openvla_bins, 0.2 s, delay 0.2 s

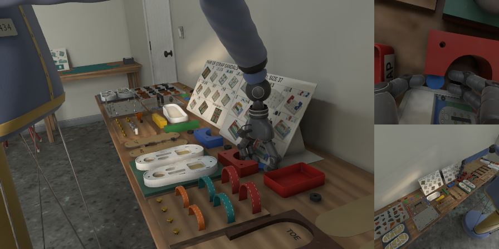R 241 142 1066, 9 94 32, -48 -24 84, 46, tips 0 -35 159, 15 33 160, -15 33 160. Base. Camera 474, -9 -94 -32

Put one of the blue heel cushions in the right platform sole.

128 125 126 127 128 128 72 128 130 128 128 125 128 128 125 128 128 128 128
